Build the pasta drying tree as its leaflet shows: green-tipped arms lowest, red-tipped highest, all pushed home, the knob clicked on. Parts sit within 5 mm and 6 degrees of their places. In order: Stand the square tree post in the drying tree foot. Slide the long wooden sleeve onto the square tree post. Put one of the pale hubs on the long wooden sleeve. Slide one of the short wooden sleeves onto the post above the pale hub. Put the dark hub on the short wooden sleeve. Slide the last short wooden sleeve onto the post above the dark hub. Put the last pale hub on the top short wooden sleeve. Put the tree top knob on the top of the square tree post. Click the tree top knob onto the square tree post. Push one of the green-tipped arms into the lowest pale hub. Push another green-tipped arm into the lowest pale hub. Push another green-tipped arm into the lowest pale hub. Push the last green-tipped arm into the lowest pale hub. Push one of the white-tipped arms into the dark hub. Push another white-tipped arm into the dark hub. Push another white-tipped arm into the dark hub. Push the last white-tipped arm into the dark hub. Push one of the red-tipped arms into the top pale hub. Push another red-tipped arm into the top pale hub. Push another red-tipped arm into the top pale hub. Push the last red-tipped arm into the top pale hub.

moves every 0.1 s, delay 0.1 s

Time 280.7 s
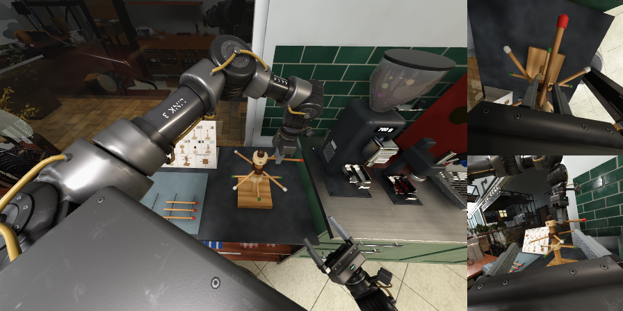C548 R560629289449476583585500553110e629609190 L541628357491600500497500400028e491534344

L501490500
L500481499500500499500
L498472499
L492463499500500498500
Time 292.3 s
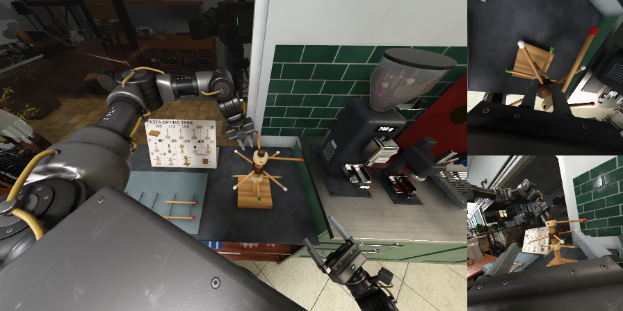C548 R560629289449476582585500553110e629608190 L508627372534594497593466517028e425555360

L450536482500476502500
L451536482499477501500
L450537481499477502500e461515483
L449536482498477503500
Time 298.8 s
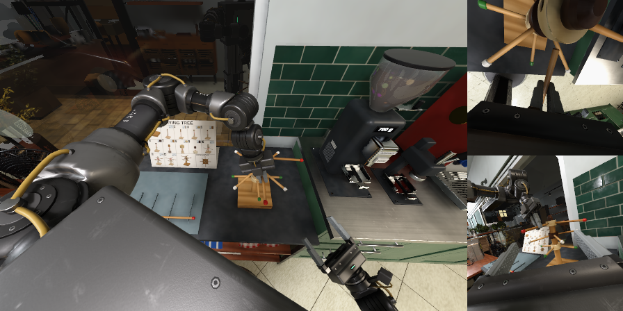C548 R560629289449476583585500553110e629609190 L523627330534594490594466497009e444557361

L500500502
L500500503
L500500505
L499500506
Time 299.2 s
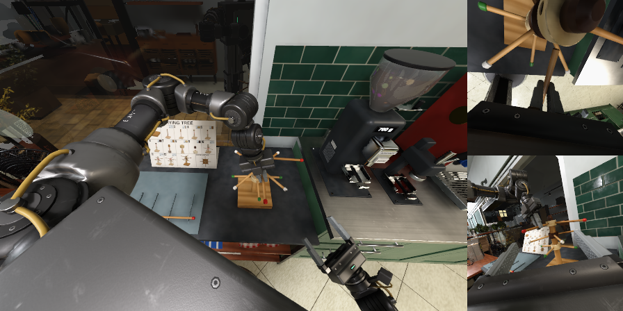C548 R560629289449476583585500553110e629609190 L523627331534594490594466496009e444557361

L499500508
L500501508
L501501510
L501500510
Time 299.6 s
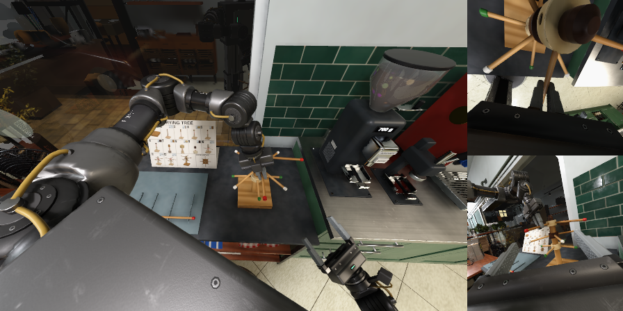C548 R560629289449476583585500553110e629609190 L523628334534594490594466497009e443557361

L500499509
L500500507
L500500504
hold
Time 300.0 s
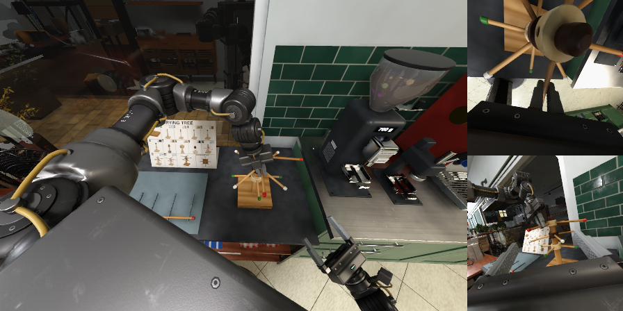C548 R560629289449476583585500553110e629609190 L523628338534594490594466496009e442557361

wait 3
L499500501
hold
hold
L500500501
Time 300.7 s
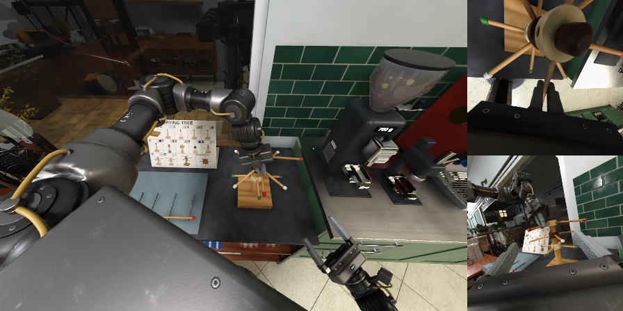C548 R560629289449476583585500553110e629609190 L523628338534594490594466496009e441557361

hold
L500500501500500500519
hold
hold
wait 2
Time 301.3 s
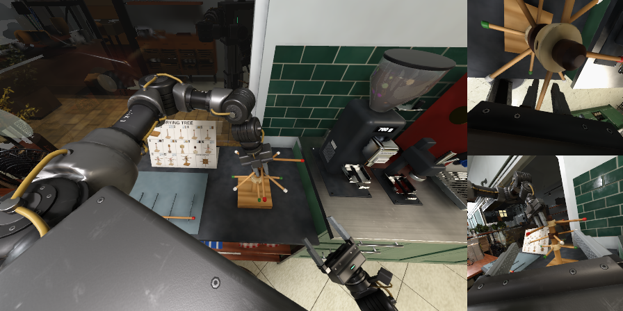C548 R560629289449476583585500553110e629609190 L523628338534594490594466497028e441557361

hold
L500499499
L498495500
L496491501
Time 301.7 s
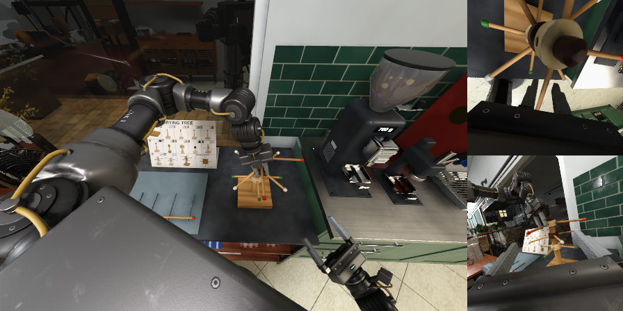C548 R560629289449476583585500553110e629609190 L523627338534594490594466496028e441557361

L491488502500499501500
L485487502500498501500
L476494503499496502500
L467506505498493503500
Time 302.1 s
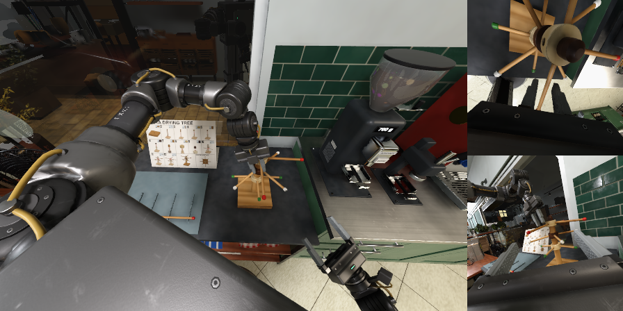C548 R560629289449476583585500553110e628609190 L518623339533594491594466498028e438554361

L458522506497490504500
L452535506497488505500
L448542506497487505500e457520491
L447542506496486505500
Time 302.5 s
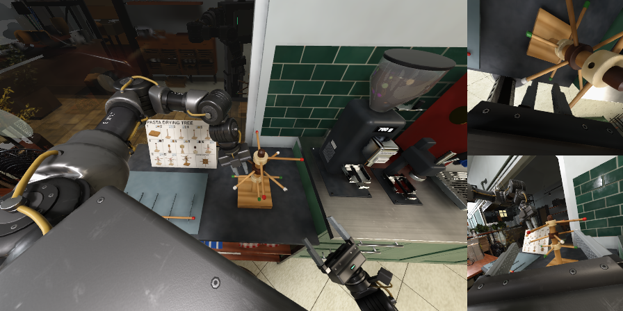C548 R560629289449476583585500553110e629609190 L503631341530595492595472512028e424558360

L448542506496486505500
L448542504496485505500
L449539501498483506500
L449537497500480506500
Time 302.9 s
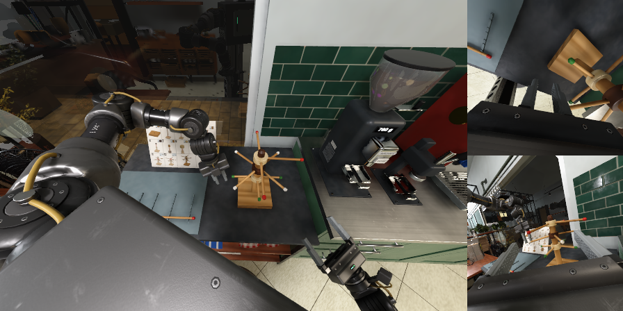C548 R560629289449476582585500553110e629609190 L481649344524597491592480532028e406567354

L450532491503476507500
L449530485504472509500
L450526481505470511500
L450525479505469512500e492510492
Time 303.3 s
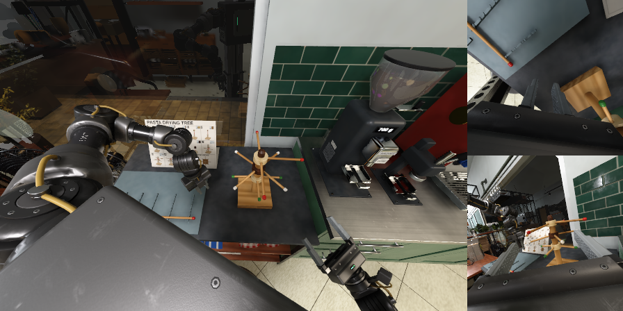C548 R560629289449476582585500553110e629609190 L457665340513599502574489566028e393573346

L451524478504469513500e498511496
L450524477503468513500e502512497
L452523477501470513500e503514497
L455521478500472512500
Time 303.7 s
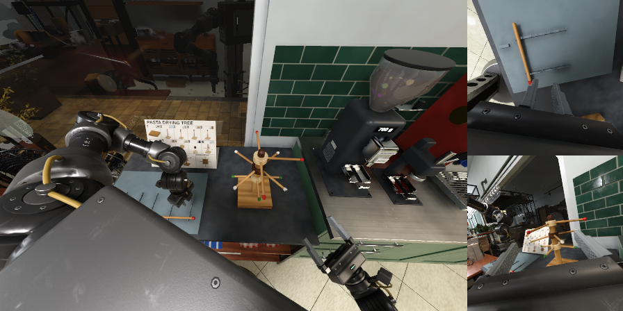C548 R560629289449476583585500553110e628609190 L436675330492599509539495592028e390577343

L463520481499477511500
L470519484499482509500
L479518489498487506500
L487515493499492503500
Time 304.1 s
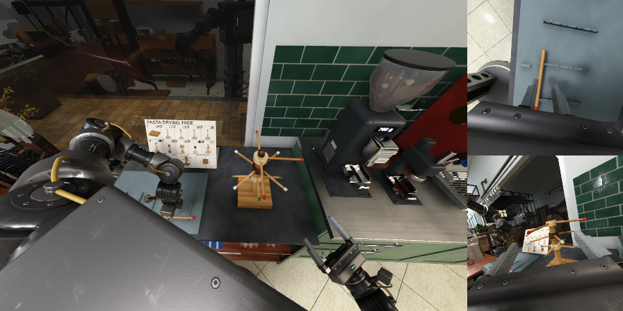C548 R560629289449476583585500553110e629609190 L423682323478597504512499599028e390583342

L494512496499496502500
L498508498
L500504500
hold
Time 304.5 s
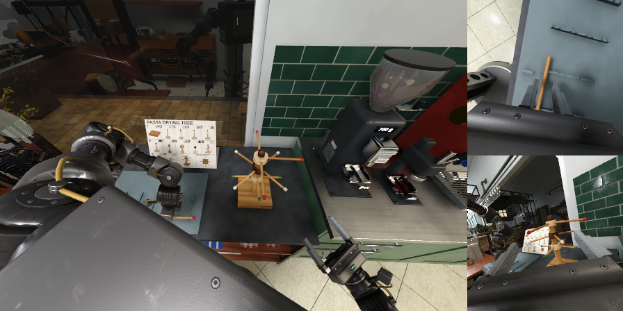C548 R560629289449476583585500553110e629609190 L419688321474597500504501600028e390585341

L500500500
hold
L500501500
L500505500
L501512500501500500500
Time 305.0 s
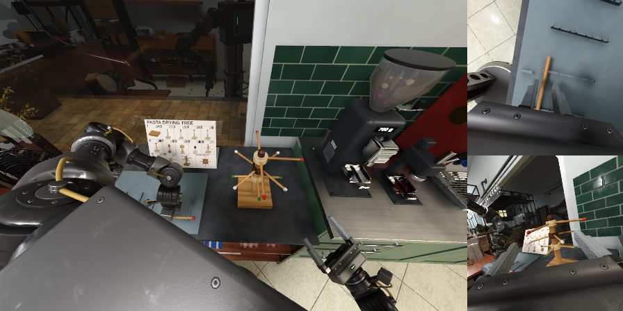C548 R560629289449476583585500553110e629609190 L419688321474597500504501600028e390586340

L501520500
L501524500
L500520500
L500513500500500499472
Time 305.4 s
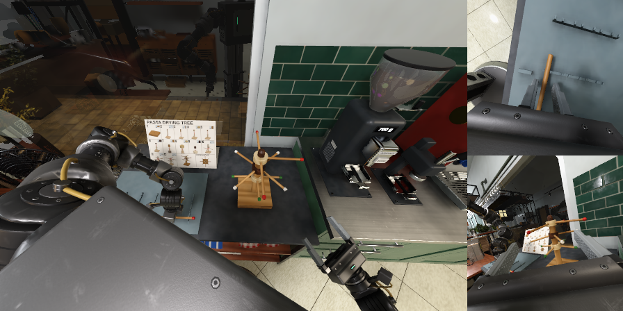C548 R560629289449476583585500553110e629609190 L419695321474596501504500600028e392590339

L500506500
L500502500
hold
hold
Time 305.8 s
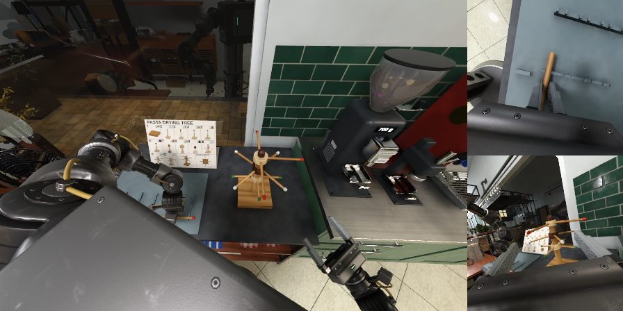C548 R560629289449476583585500553110e629609190 L419699321474597501504500600013e392592339

hold
L500499500
L500495500
L500491501
L503485503500504500500
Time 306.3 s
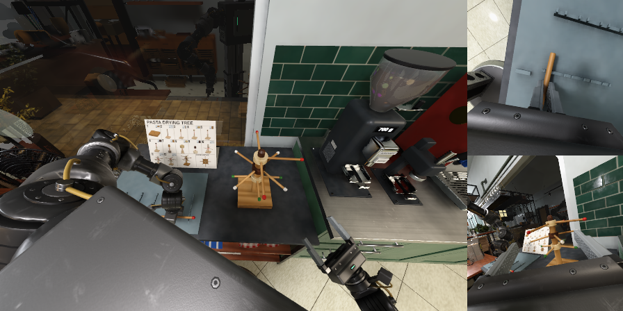C548 R560629289449476583585500553110e629609190 L419698321475597501504500600009e392591339

L507481506500509500500
L513480512500516501500e512491512
L519483517500523501500e517493514
L525486521500530501500e520496514
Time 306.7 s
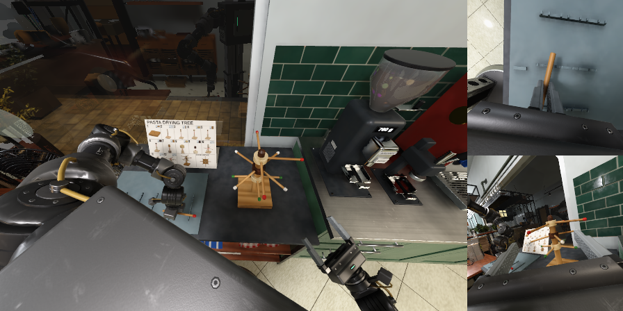C548 R560629289449476582585500553110e629609190 L422691324475597504517500599009e393588341

L527489523500534500500e519497511
L529491525500536500500e517495511
L529492525500536500500
L529492524500535500500
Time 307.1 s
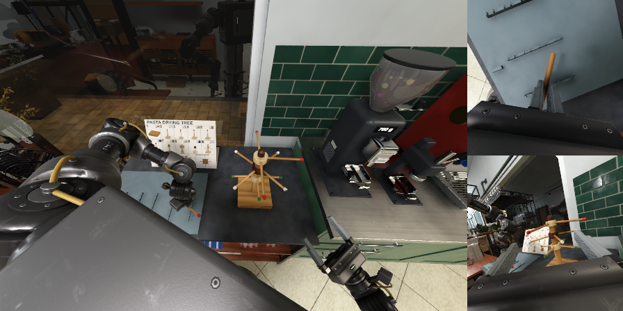C548 R560629289449476583585500553110e629609190 L435686335480597516565500576009e401586346

L530491525500536500500
L530491524500536500500
L531490524500536500500
L530488522500536500500
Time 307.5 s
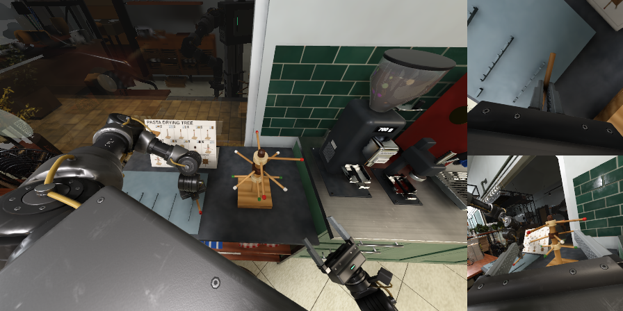C548 R560629289449476583585500553110e629609190 L447682345490597524594501534009e404583349

L530484521500536500500e501485506
L530478517500536499500e500481506
L530471513500536499500
L530464509500537500500
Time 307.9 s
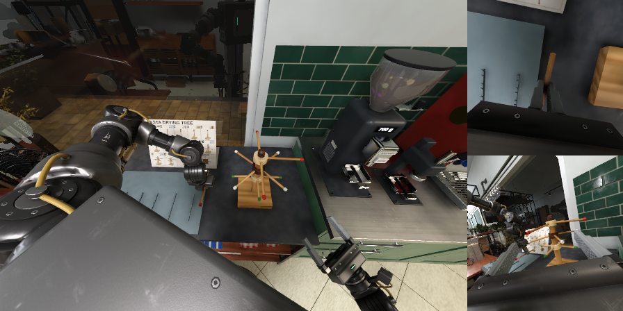C548 R560629289449476583585500553110e629609190 L460674353504597525598501483009e406577351

L530460506500537500500
L530458505500537500500
L529457505500536500500
L529457505499536500500
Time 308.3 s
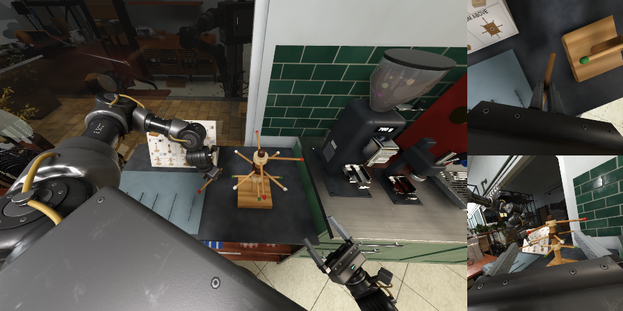C548 R560629289449476583585500553110e629609190 L471660356515597521580501440009e406568354

L528458504499536500500e509471506
L528458504499535500500
L526461504500533500500
L524465503500529500500
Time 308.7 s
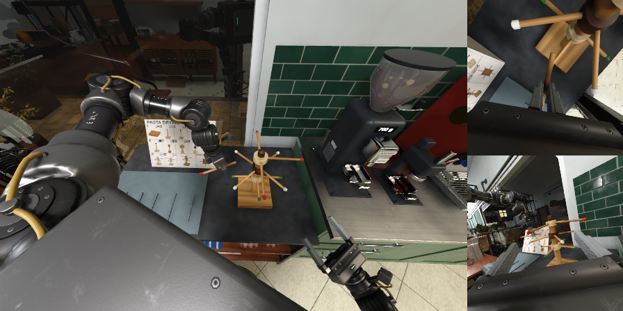C548 R560629289449476583585500553110e629609190 L484640358524597509534500406009e410556356

L522470503500525499500
L519477502499519500500
L516484502499513500500
L513492501500507500500
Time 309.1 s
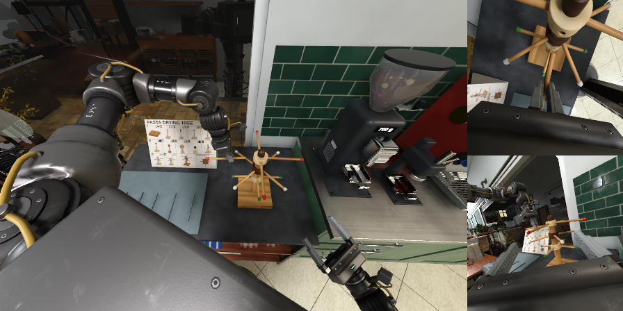C548 R560629289449476583585500553110e629609190 L493628359526597500501500400009e415549358

L511497500
L507499500
L504499500500500500500
L503500500
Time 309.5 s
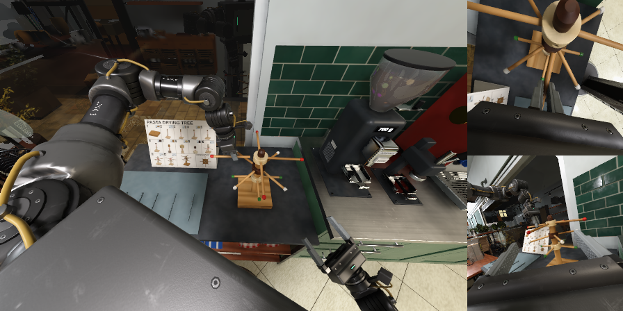C548 R560629289449476583585500553110e629609190 L497627359526597499497500400009e420547359

L503500500
hold
L501500500
hold
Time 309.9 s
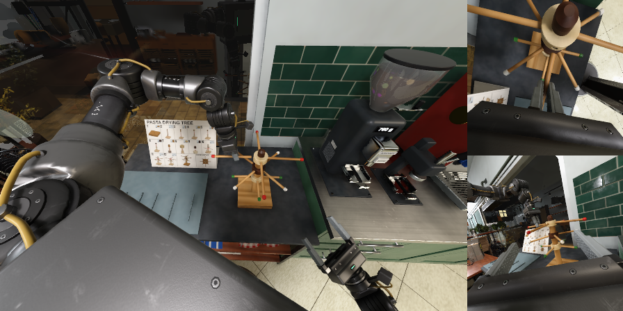C548 R560629289449476583585500553110e629609190 L498627359526597499497500400009e421547359

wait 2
L501500499
L503500499
L506500499
L507500499
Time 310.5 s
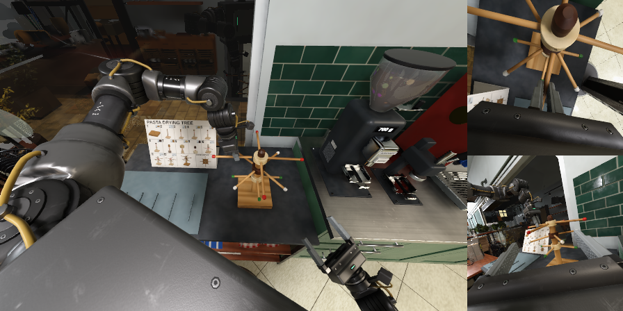C548 R560629289449476583585500553110e629609190 L499627358526597499497500400009e422547359

L508500499
L509500500
L510500500
L511500499
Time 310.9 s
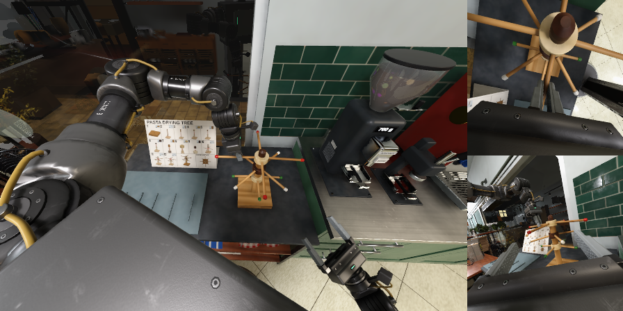C548 R560629289449476583585500553110e629609190 L503627358526597499497500400009e425548360

L510500499
L507500500
L504500500
hold
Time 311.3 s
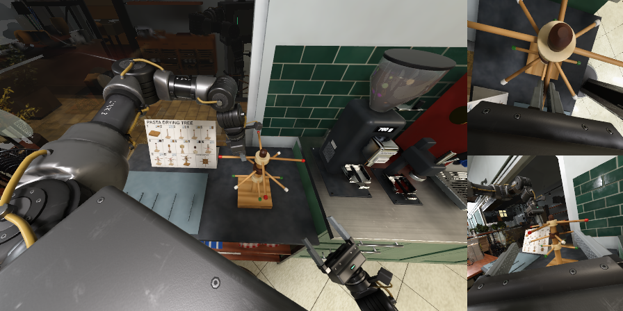C548 R560629289449476583585500553110e629609190 L506627358525597499497500400009e429548360

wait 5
L501500499
hold
hold
hold
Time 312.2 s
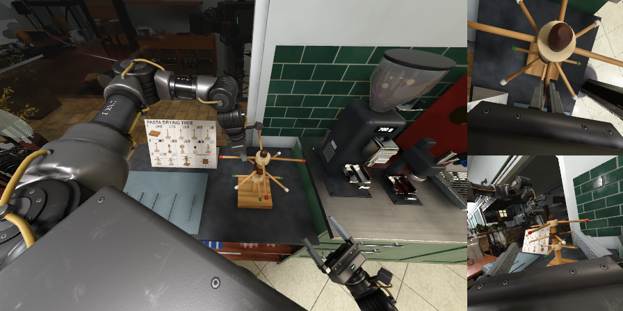C548 R560629289449476583585500553110e629609190 L506627358526597499497500400009e430548360

L500500500500500500519
hold
hold
hold
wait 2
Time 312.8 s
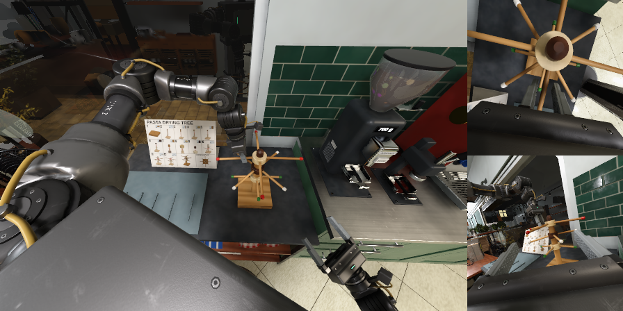C548 R560629289449476583585500553110e629609190 L506627358526597499497500400028e429548360

L499498500
L498494500
L496487500500500500503
L492480500e491485498
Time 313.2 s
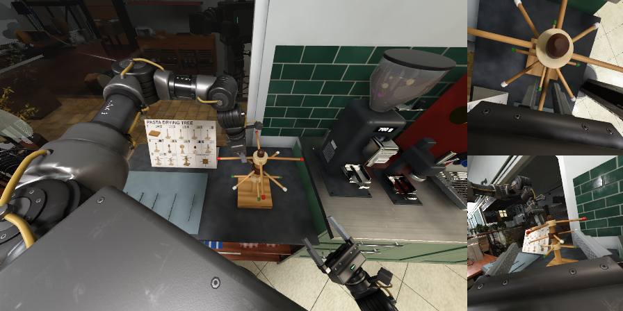C548 R560629289449476583585500553110e629609190 L506627358526597499497500400028e429547360

L486473500500500500517e485480496
L477468500
L470468501500500500518e469479491
L467470501e467474488
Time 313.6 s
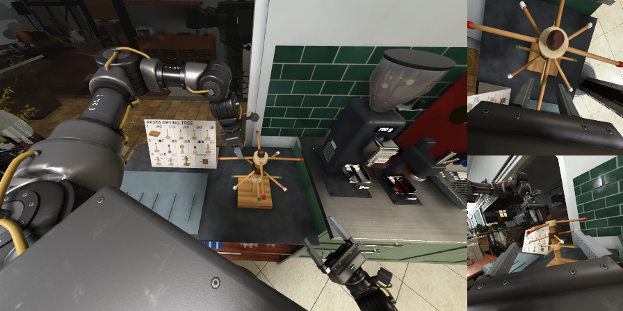C548 R560629289449476583585500553110e628609190 L500616358526597499497500400045e422540359

L470477501499500501511e472479489
L479484501
L489491501
L496496501500501500500
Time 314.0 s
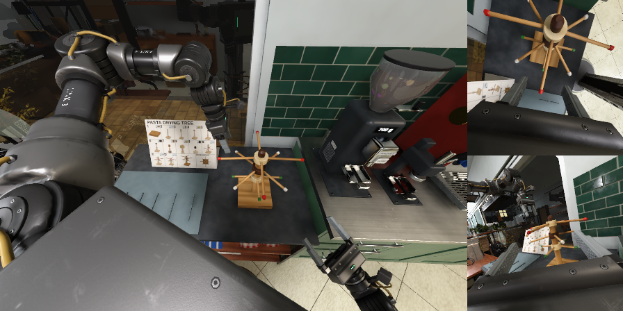C548 R560629289449476582585500553110e629609191 L489606359526597499497500400070e411533355

hold
L500500499500500500500
hold
hold
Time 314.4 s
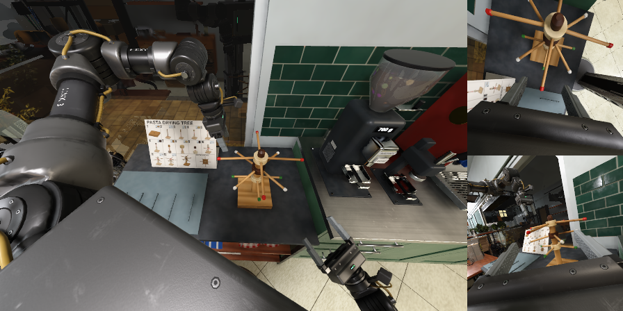C548 R560629289449476583585500553110e628609190 L487605359526597499497500400070e409532354

hold
hold
hold
hold
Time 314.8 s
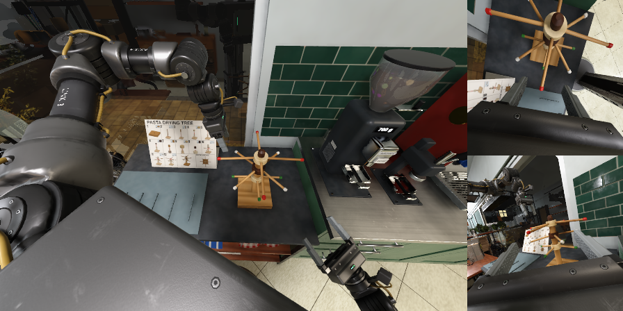C548 R560629289449476583585500553110e629609190 L487605359525597499497500400070e409532354

L500500500
hold
hold
hold
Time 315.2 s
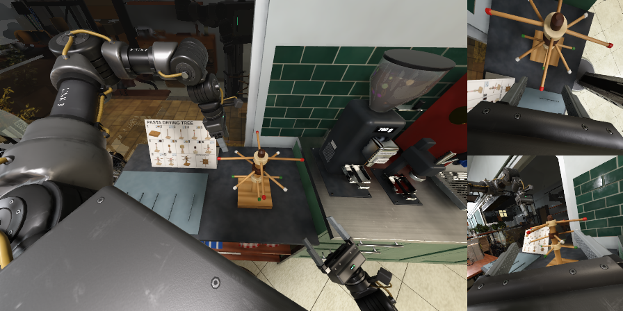C548 R560629289449476583585500553110e629609190 L488605359525597499497500400070e410532354

done
